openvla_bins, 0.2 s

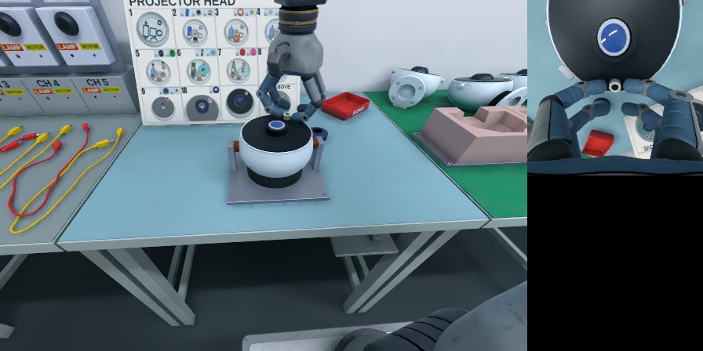R 56 -126 442, 2 71 71, -90 -30 33, 20, tips 18 -18 130, 18 18 130, -18 16 130, -18 -15 130. Base. Head -4 43. Camera 1071, 0 -73 -68

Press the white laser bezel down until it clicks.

128 125 125 128 128 128 42 128 128 128 128 128 128 128 128 128 128 128 128 128 128 128 128 128
